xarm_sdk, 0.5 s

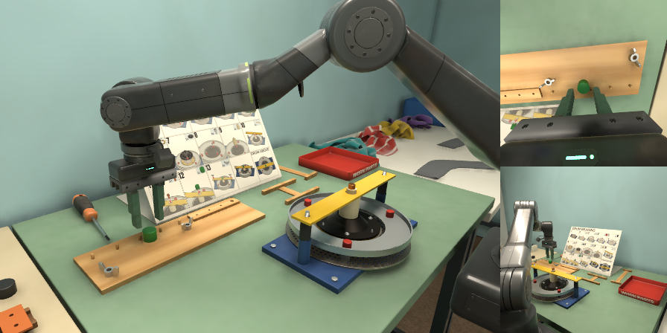R 634 452 909, 0 -1 -100, 2 100 -1, 36. Base. Camera 76 754 1239, 65 -68 -34, -72 -70 2
arm.set_servo_cartesian([633.8, 452.1, 909.4, -179.6, -0.2, 179.0])
arm.set_gripper_position(281)
base.move(0.0, 0.0, 0.0)

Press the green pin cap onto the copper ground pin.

arm.set_servo_cartesian([634.3, 452.1, 904.6, -179.8, 0.0, 179.0])
